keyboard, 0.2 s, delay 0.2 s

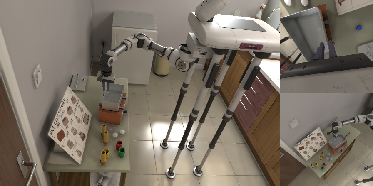R -119 905 1138, 1 100 0, -99 1 11, 15. Base. Camera 1113, 8 62 78, 99 -12 0

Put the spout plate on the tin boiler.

> r5
